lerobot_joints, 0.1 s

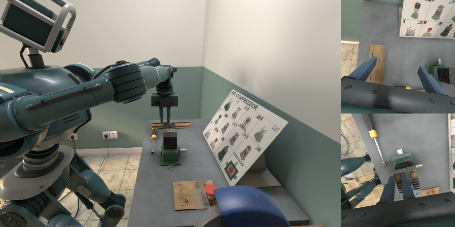R joints 106 -5 -100 72 -71 85 -12, 441 102 178, -1 0 -100, 100 -5 -1, 17. L joints 91 72 -78 116 -101 76 34, 490 309 212, 49 -9 -87, -18 -98 0, 98. Torso joints 393. Base. Camera 432 -598 497, 4 92 -38, 100 -5 -1
{"right_j1.pos": 105.8, "right_j2.pos": -5.0, "right_j3.pos": -99.8, "right_j4.pos": 72.3, "right_j5.pos": -71.1, "right_j6.pos": 84.6, "right_j7.pos": -12.1, "right_grip.pos": 16, "left_j1.pos": 90.7, "left_j2.pos": 72.1, "left_j3.pos": -78.3, "left_j4.pos": 116.0, "left_j5.pos": -101.3, "left_j6.pos": 76.1, "left_j7.pos": 34.5, "left_grip.pos": 90, "t1.pos": 392.6, "forward.pos": 0.0, "left.pos": 0.0, "turn_left.pos": 0.0}

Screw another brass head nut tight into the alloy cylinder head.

{"right_j1.pos": 104.1, "right_j2.pos": -4.6, "right_j3.pos": -97.4, "right_j4.pos": 72.8, "right_j5.pos": -74.1, "right_j6.pos": 86.1, "right_j7.pos": -40.6, "right_grip.pos": 16, "left_j1.pos": 90.7, "left_j2.pos": 72.1, "left_j3.pos": -78.3, "left_j4.pos": 116.0, "left_j5.pos": -101.3, "left_j6.pos": 76.1, "left_j7.pos": 34.5, "left_grip.pos": 90, "t1.pos": 392.6, "forward.pos": 0.0, "left.pos": 0.0, "turn_left.pos": 0.0}
